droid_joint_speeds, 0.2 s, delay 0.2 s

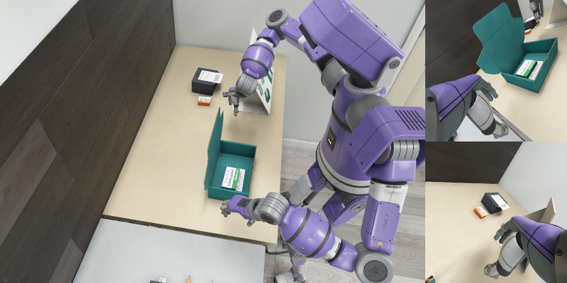R joints 65 81 -89 129 43 -95 146, 274 -391 128, 0 7 -100, 1 -100 -7, 58, tips 15 10 124, 21 83 125, 4 83 125, -12 84 121. L joints 22 43 -26 122 51 -69 -9, 370 134 137, 0 -1 -100, -64 77 -1, 62, tips 15 -8 125, 21 -85 126, 4 -86 125, -13 -86 122. Torso joints 524. Base. Camera 571 646 1147, -13 -64 -76, -98 18 1

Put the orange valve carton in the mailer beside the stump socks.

[0.17, -0.04, 0.25, -0.79, 0.37, 0.18, -0.71, 0.40, 0.000, 0.000, 0.000, 0.000, 0.000, 0.000, 0.000, 0.000, 0.000, 0.000, 0.000, 0.000, 0.00, 0.00, 0.00, 0.00, 0.00, 0.00, 0.00, 0.35, 0.000, 0.000, 0.000, 0.000, 0.000, 0.000, 0.000, 0.000, 0.000, 0.000, 0.000, 0.000, 0.000, 0.000, 0.000, 0.00]
